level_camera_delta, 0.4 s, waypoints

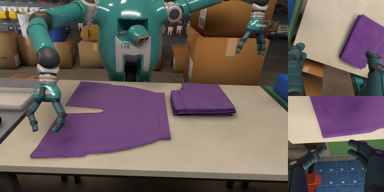R -318 444 619, 0 86 -50, 100 -1 -1, 51, tips 0 -35 145, 12 33 146, -12 33 146. L 517 281 1047, -6 98 -21, -92 -14 -36, 126, tips 0 75 145, 12 -74 147, -12 -74 147. Base. Camera 533, 1 46 89, 100 -3 0

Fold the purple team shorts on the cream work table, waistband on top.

R500500500500500500501t500500500i500500500m500500500 L501559462490487513500 B500500500
